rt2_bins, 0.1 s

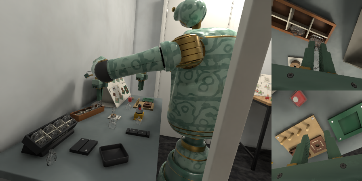R 441 -238 115, -1 0 -100, -1 -100 0, 30. L 560 107 86, 1 1 -100, 17 -99 0, 11. Base. Camera -21 809 343, 42 -88 -21, -89 -45 8

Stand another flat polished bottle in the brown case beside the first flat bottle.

0 128 128 128 128 128 128 185 128 128 122 128 128 128 255 128 128 128
